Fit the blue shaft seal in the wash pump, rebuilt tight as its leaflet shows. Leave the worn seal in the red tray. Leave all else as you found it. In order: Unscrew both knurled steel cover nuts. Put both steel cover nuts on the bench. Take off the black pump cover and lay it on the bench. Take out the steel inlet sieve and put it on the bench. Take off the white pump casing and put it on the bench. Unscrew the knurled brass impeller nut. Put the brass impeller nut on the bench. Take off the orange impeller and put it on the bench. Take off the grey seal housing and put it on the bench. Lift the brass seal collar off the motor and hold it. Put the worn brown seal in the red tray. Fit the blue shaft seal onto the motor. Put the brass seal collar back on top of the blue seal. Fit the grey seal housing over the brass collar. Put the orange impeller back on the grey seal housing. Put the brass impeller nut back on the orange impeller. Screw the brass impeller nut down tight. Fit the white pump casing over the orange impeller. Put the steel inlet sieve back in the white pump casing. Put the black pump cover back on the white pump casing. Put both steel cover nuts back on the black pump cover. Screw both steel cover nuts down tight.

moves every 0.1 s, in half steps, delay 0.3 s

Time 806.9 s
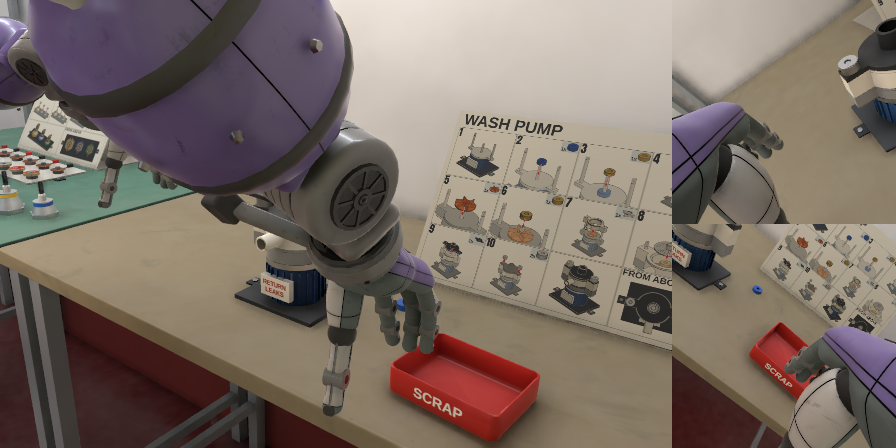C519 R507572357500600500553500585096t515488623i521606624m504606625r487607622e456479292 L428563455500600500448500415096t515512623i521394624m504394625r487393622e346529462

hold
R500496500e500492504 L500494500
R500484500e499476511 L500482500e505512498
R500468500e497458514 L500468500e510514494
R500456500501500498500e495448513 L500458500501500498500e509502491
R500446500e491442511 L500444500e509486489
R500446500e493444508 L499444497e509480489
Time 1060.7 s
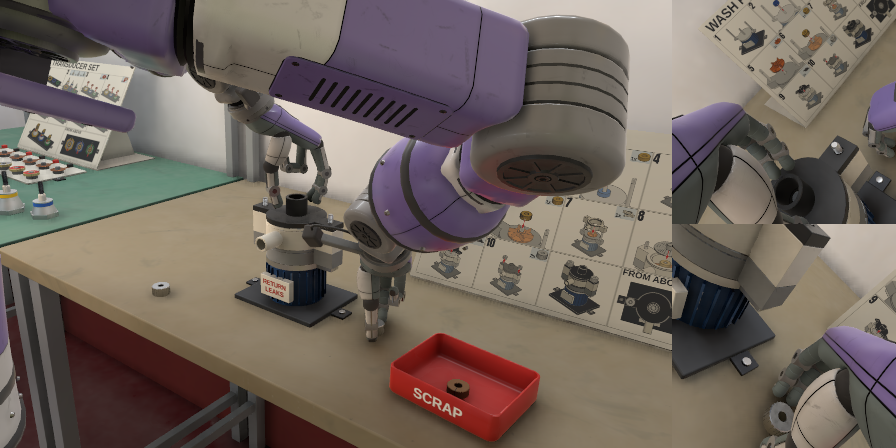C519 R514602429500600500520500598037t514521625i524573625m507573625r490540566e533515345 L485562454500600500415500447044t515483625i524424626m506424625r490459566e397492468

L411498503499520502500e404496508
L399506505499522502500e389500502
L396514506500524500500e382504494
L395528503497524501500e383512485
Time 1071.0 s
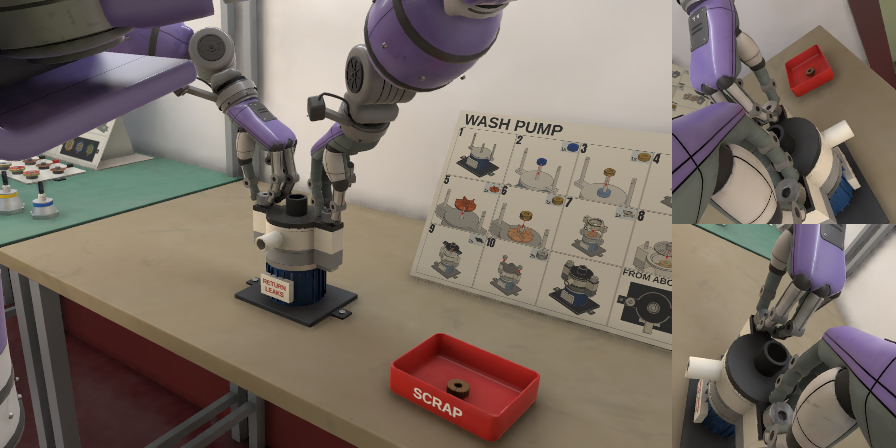C519 R498566444500600499468501595017t515530624i524563625m506563625r490543556e530479363 L473566463501600500418501557018t516471624i523439625m506437626r490457556e385504470

R503502502501576498500t500514496 L501502503501576503500
R503502502501600498500t501514496m500493498 L501502503501598503500e603504475
R503502502500608500500m500493497 L501502503499606502500
R503502502500604500500 L502500501500604500500
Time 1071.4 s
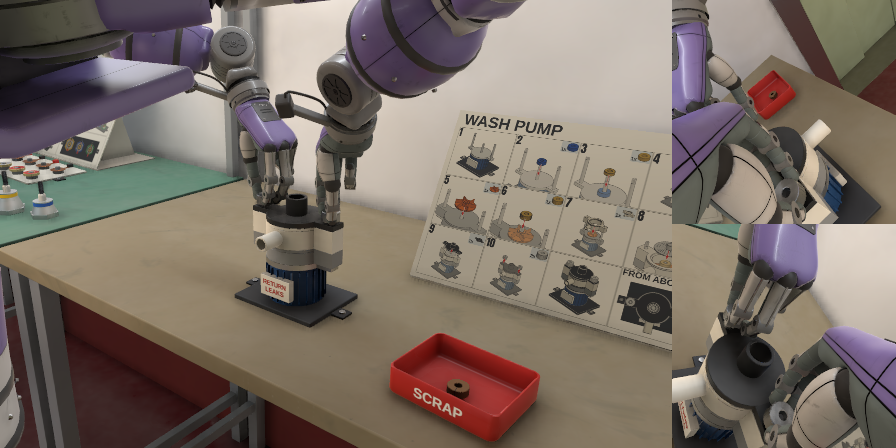C519 R498566444499600499504501600018t514531624i524563625m506564625r490543556e532489361 L473566463500600500445500583018t516470624i523439625m506437625r490457556e396506468

R504502500498584499500e469516563 L502500501502584501500
R503500499499562497500 L503500502501560503500
R503500499499532497500 L502500501501532503500
hold
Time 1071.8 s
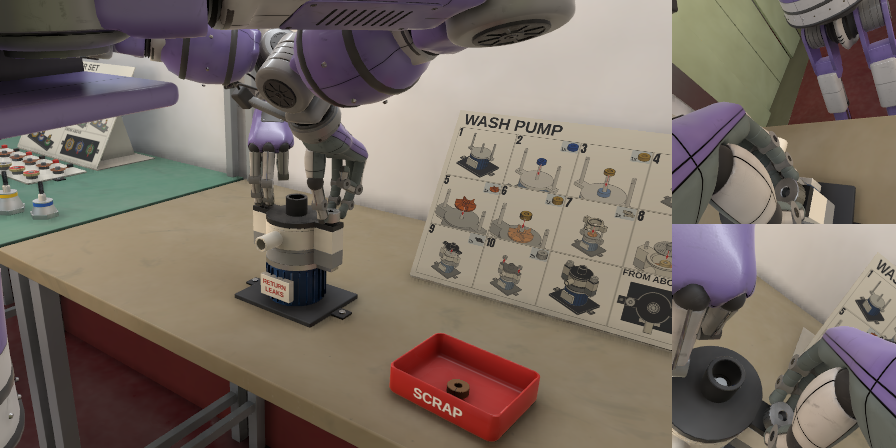C519 R498566445499600501570500571018t515530624i524562625m506563625r490543556e527495373 L473566463501600499515500599018t516470624i523439625m506437625r490457556e416506461

hold
R500500500500500500500
Lt499488497i499511497
hold
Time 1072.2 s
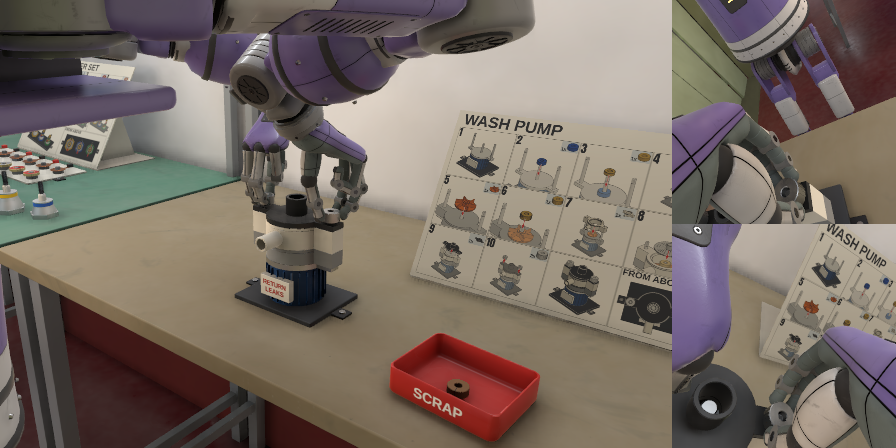C519 R498566445500600501583500555018t515530624i524562625m506563625r490543556e525495376 L473566463500600499535500594018t516470624i523439625m506437625r490457556e420506459

hold
hold
hold
hold
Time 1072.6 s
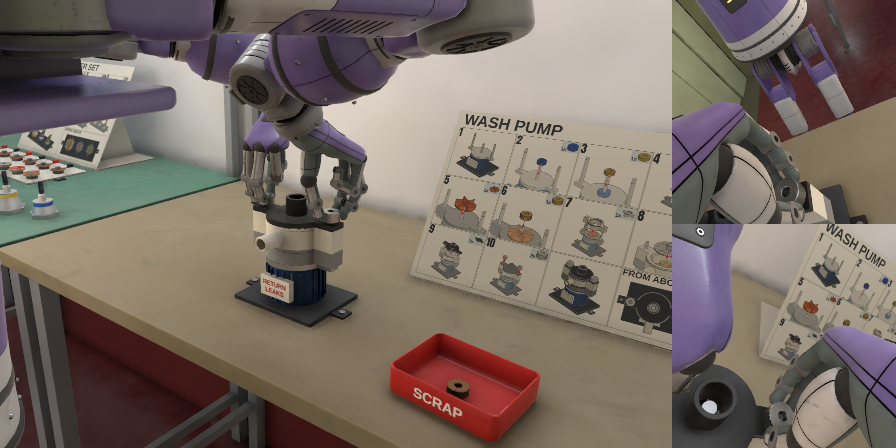C519 R498566445500600501583499555018t515530624i524562625m506563625r490543556e525496376 L473566463500600500535500594018t515470624i525439626m507436625r490457556e420506459

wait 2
R503500499500496500500t500509498i499496499m500496499 L502500501502496501500t500493498i498506498m500503499
R504502500499490502500t500501500i500499500m500499500 L502500501502490501500t500499500i500501500m500501500
R504502500497480501500t500499500i500501500m500501500 L502500501500480500500t500501500i500499500m500499500
R503502499498468499500t500499500i500502500m500502500 L502502501500466500500t500501500i500499500m500499500
R503502499500436500500t499499500i500503500m500503500 L502502501500436500500t500502500i500498500m500498500
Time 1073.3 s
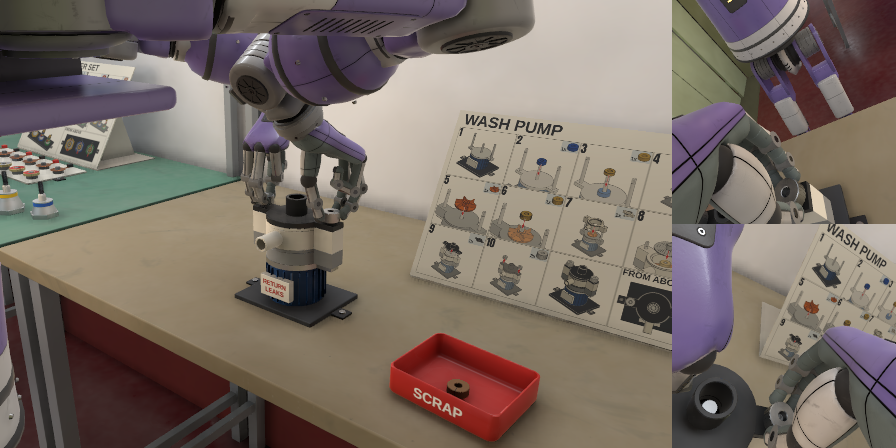C519 R498566445500600501582500557018t515530625i524562625m506563625r490543556e526495375 L473566463500600500533500594018t515471624i524439626m507436625r490457556e419506459

R500500500500406500500t499498500i500503500m500503500e532480431 L500502500502406501500t500503500i500498500m500498500e408504538
R501498498500392500500t499496499i500505500m500504500r500499503 L500498500500392500500t500505500i499493499m500496500r500501503
R498498499501394503500t499496499r500499505e519466449 L498498499498394499500t501503500i499493499r500502506
R500500500501414503500t500498500m500502500r500499505e506458476 L498500499497414498500i499496500r500503506e413496520
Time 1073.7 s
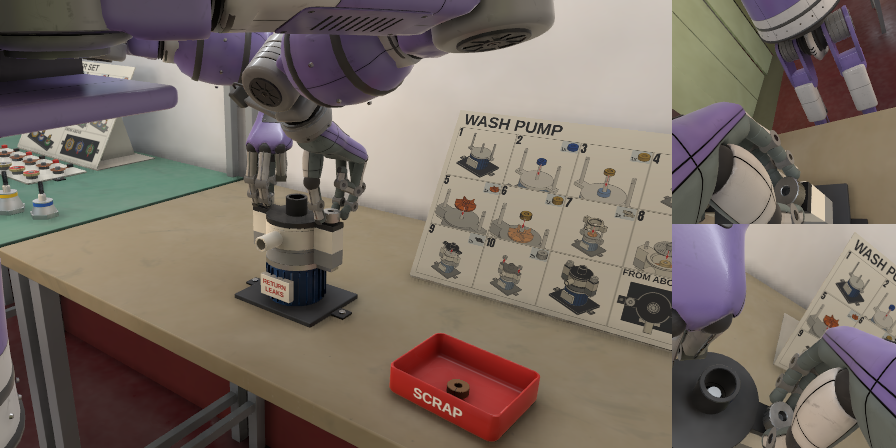C519 R499567445500600499550501587025t515526625i524566625m506566625r490543556e530493366 L474566463500600501489499599024t514473624i525435626m507433626r490457556e407507465

R502498501502432501500r500499505 L498500499498432499500r500501506
R501496503502446501500r500499505 L500496500498446499500r500500504
R502502501501450503500 L499504497498450499500
R503498502502448501500e504518497 L500500500501448498500r500500502e463478505
